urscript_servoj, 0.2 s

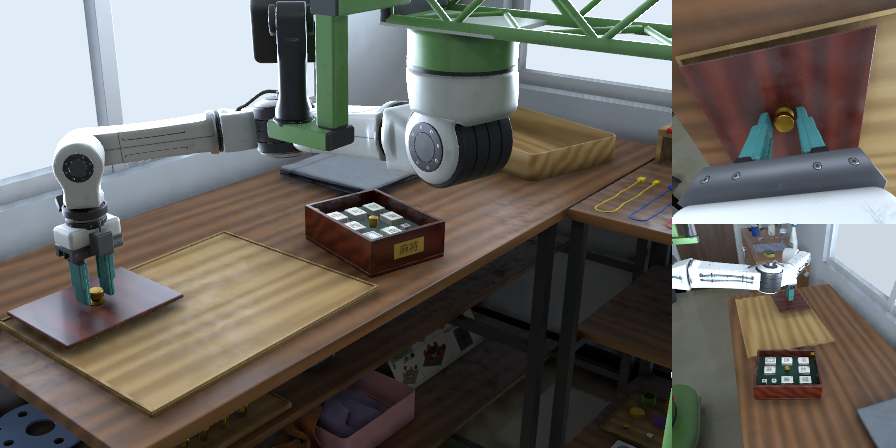R joints 13 81 -90 67 -98 86 53, 869 233 50, 0 1 -100, 1 -100 -1, 36. Torso joints 315. Base. Camera -253 926 675, 60 -70 -38, -76 -65 -1
servoj([0.2341, 1.4219, -1.5786, 1.1621, -1.7019, 1.4998, 0.9261])
rq_move(157)
set_torso([0.315])
set_base([0.000, 0.000, 0.0000])

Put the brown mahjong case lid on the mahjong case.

servoj([0.2322, 1.4135, -1.5841, 1.1559, -1.7069, 1.4908, 0.9233])
rq_move(211)
set_base([0.000, 0.000, 0.0003])
